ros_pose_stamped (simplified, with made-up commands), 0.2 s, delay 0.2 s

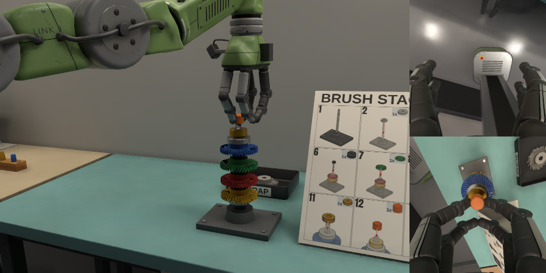R 496 -549 228, 0 1 -100, 83 -56 -1, 16, tips 19 -16 146, 18 16 146, -18 7 143, -18 -6 143. L 345 177 166, 0 0 -100, 0 -100 0, 126, tips 18 74 147, 18 -74 147, -18 -74 147, -18 74 147. Base. Camera -233 -551 360, 97 11 -23, 11 -99 -4
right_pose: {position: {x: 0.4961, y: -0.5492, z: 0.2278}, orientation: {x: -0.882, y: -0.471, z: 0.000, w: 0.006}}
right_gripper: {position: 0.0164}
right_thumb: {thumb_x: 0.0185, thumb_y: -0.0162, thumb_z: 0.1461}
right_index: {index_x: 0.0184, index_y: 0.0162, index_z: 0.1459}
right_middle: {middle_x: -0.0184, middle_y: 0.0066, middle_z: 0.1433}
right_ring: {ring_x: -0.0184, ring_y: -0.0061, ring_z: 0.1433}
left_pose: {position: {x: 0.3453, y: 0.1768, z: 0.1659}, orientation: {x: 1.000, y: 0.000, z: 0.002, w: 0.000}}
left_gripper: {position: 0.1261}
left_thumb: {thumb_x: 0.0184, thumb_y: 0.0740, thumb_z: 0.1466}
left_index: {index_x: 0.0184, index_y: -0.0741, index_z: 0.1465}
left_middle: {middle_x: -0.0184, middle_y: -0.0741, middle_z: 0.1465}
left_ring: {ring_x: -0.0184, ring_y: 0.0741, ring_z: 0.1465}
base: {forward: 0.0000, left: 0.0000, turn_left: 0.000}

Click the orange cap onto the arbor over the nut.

right_pose: {position: {x: 0.4959, y: -0.5491, z: 0.2197}, orientation: {x: -0.882, y: -0.471, z: 0.000, w: 0.006}}
right_gripper: {position: 0.0004}
right_thumb: {thumb_x: 0.0185, thumb_y: 0.0066, thumb_z: 0.1360}
right_index: {index_x: 0.0184, index_y: -0.0144, index_z: 0.1304}
right_middle: {middle_x: -0.0184, middle_y: -0.0149, middle_z: 0.1311}
right_ring: {ring_x: -0.0184, ring_y: 0.0157, ring_z: 0.1311}
left_pose: {position: {x: 0.3454, y: 0.1770, z: 0.1659}, orientation: {x: 1.000, y: 0.000, z: 0.001, w: 0.001}}
base: {forward: 0.0001, left: 0.0000, turn_left: 0.001}
